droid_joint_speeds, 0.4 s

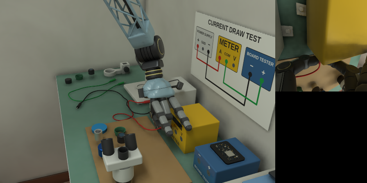R joints 25 59 10 90 129 -48 -42, 698 -336 800, -20 -41 -89, -41 -79 45, 4, tips 0 -18 157, 30 127 155, 0 9 159, -30 121 160. Torso joints 548. Camera 102 -793 1321, 64 62 -45, 69 -72 -1

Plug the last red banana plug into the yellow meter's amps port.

[0.00, 0.01, 0.00, -0.01, 0.00, 0.00, 0.00, 1.00, 0.000, 0.000, 0.000, 0.000, 0.000, 0.000, 0.000, 0.000, 0.000, 0.000, 0.000, 0.000, 0.000]
